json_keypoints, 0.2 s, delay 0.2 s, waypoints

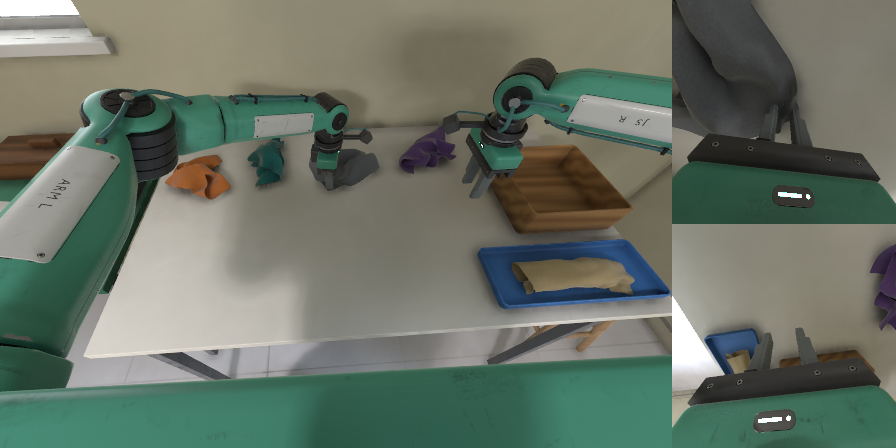R 540 -317 142, 0 0 -100, 100 3 0, 35. L 699 -16 14, 0 0 -100, -99 16 0, 19. Head -3 53. Camera 129 -6 571, 60 -3 -80, -5 -100 0
{"right": {"points": [540.0, -316.7, 262.0, 512.3, -317.9, 142.1, 566.8, -316.2, 141.9]}, "left": {"points": [698.6, -16.1, 133.6, 679.6, -13.3, 13.5, 718.3, -19.5, 13.6]}, "head": [-0.050, 0.923]}

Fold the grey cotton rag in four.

{"right": {"points": [540.4, -316.3, 261.7, 513.0, -317.7, 141.7, 567.5, -315.9, 141.6]}, "left": {"points": [700.6, -15.6, 131.5, 684.5, -13.4, 11.5, 717.3, -18.6, 11.6]}}
